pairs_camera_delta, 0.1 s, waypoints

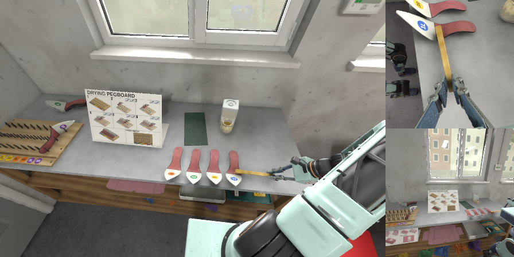R 382 224 759, -47 35 81, 13 -88 45, 13. Base. Head 6 49. Camera 757, 0 -66 -75

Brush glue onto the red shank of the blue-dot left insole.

position x=-47 y=-6 z=+5 rotation rx=+0.3 ry=-1.3 rz=+0.9 grip=-3 | base forward=+0 left=+0 turn_left=+0.0 | head pan=-0.2 tilt=-0.1
